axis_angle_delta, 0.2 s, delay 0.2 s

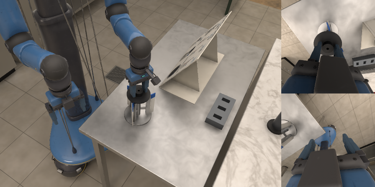R 426 -176 201, 0 0 -100, 0 -100 0, 94. L 448 109 164, 0 0 -100, 9 100 0, 44. Base. Camera 987 -283 934, -52 39 -76, 57 82 3

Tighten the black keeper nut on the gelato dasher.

right position: 0.0 0.0 0.0
left position: 0.0 0.0 0.0; rotation: -0.02 -0.04 1.00 4.9; gripper: 4.5
base: 0.0 0.0 0.0
